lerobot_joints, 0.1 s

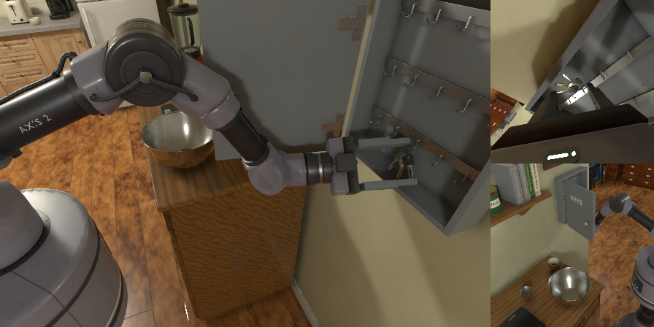R joints 50 63 86 43 -80 52, 451 -640 1182, 35 -93 12, 70 34 63, 69. Torso joints 278. Camera -73 -542 1544, 70 33 -63, 41 -91 -3
{"j1.pos": 50.3, "j2.pos": 62.9, "j3.pos": 86.1, "j4.pos": 43.2, "j5.pos": -80.0, "j6.pos": 51.8, "grip.pos": 62, "t1.pos": 277.6}

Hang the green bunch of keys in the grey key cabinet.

{"j1.pos": 50.3, "j2.pos": 62.7, "j3.pos": 86.2, "j4.pos": 43.0, "j5.pos": -79.3, "j6.pos": 51.4, "grip.pos": 76, "t1.pos": 277.5}
